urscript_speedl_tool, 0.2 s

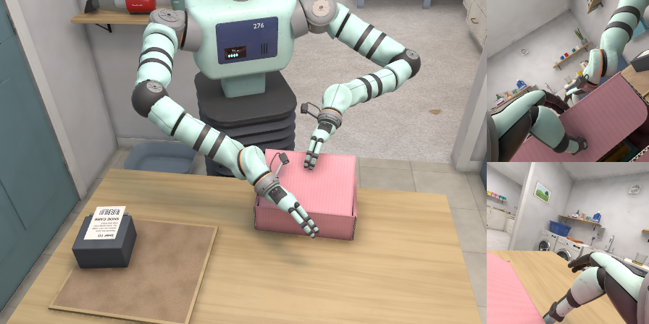R 114 747 720, 58 79 -18, 22 -37 -90, 81, tips 12 -9 103, 18 89 104, 3 90 105. L 138 694 885, -35 84 -41, 17 49 86, 47, tips 13 -9 105, 18 -69 105, 4 -69 106. Base. Camera 843, -3 61 79, 100 5 0

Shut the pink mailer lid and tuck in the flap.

speedl(in_tool([0.001, 0.000, -0.002, 0.00, 0.00, 0.00]), a=5) # right
rq_move(0) # right
set_thumb([-0.001, -0.006, -0.007]) # right
set_index([0.000, 0.000, 0.000]) # right
set_middle([0.000, 0.000, 0.000]) # right
speedl(in_tool([0.000, 0.010, 0.015, 0.11, 0.01, 0.05]), a=5) # left
rq_move(112) # left
set_thumb([-0.007, -0.003, -0.003]) # left
set_index([0.000, 0.000, 0.000]) # left
set_middle([0.000, 0.000, 0.000]) # left
set_base([0.000, 0.000, 0.00])
